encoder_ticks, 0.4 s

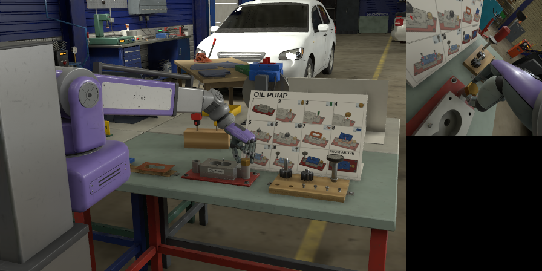R joints 15 78 119 -38 -69 83, 637 -265 73, 1 0 -100, 5 -100 0, 10, tips 11 26 122, 17 69 123, 7 32 69, -8 29 65, -17 31 57. Torso joints 659. Base. Camera -775 -639 563, 90 34 -27, 34 -94 -3
2222,2935,119,1619,1260,2994,10,11,26,122,17,69,123,7,32,69,-8,29,65,-17,31,57,659,0,0,2048

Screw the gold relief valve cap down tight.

2238,2929,97,1643,1361,2853,19,14,20,122,16,76,123,7,33,76,-8,30,69,-17,31,62,659,0,0,2048
